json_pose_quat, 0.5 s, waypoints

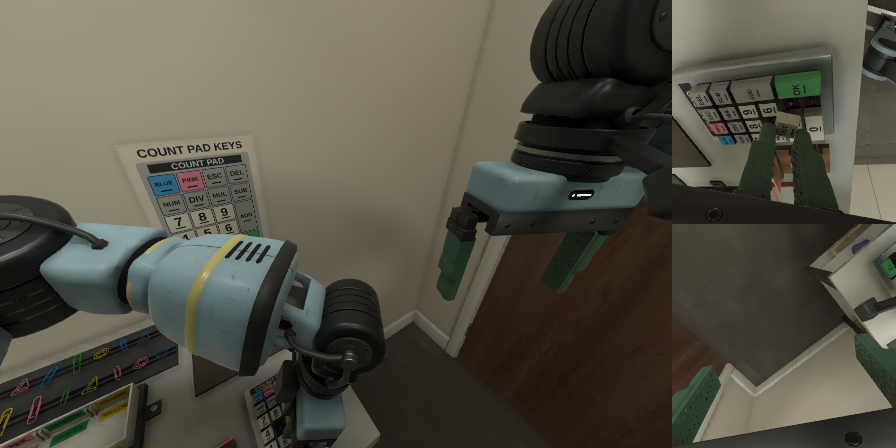R 385 -197 305, 0 0 -100, 0 100 0, 110. L 375 42 71, -3 37 -93, -100 -8 0, 15. Base. Camera 225 -8 472, 87 -8 -49, -9 -100 0
{"right": {"position": [0.385, -0.197, 0.305], "rotation": [0.000, 0.000, -1.000, 0.000], "gripper": 0.110}, "left": {"position": [0.375, 0.042, 0.071], "rotation": [0.131, -0.720, 0.667, 0.139], "gripper": 0.015}, "base": [0.000, 0.000, 0.000]}

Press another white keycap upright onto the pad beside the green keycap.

{"left": {"position": [0.356, 0.034, 0.063], "rotation": [0.102, -0.837, 0.512, 0.163], "gripper": 0.012}, "base": [0.000, 0.000, 0.001]}
